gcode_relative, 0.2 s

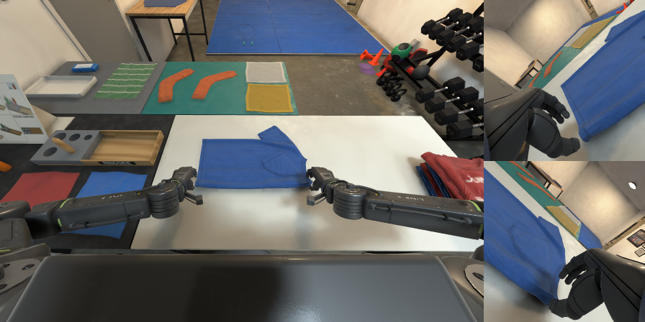R 387 -256 75, 18 -1 -98, 98 -1 18, 32, tips 12 17 104, 18 62 105, 3 61 105, -11 62 102, -23 64 92. L 389 181 76, 18 0 -98, -98 0 -18, 32, tips 12 -17 105, 17 -61 105, 3 -61 106, -11 -62 102, -24 -63 92. Base. Head 0 57. Camera 123 0 622, 55 0 -84, 0 -100 0

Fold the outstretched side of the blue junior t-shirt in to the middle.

T1 G91 G1 X-0.4 Y0.2 Z0.1 A0.1 B0.4 C0.0 S31.8
T2 G91 G1 X-0.2 Y0.1 Z0.3 A0.0 B0.0 C0.0 S31.3
